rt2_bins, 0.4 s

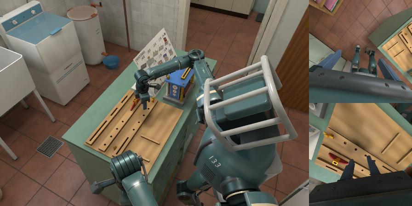R 355 -447 155, 0 -1 -100, -27 96 0, 38. L 391 145 400, 0 0 -100, 0 -100 0, 110. Base. Camera 331 391 1108, -3 -66 -75, -100 5 -1

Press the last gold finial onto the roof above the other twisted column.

0 174 180 107 129 129 72 168 128 128 128 128 128 128 0 128 128 128
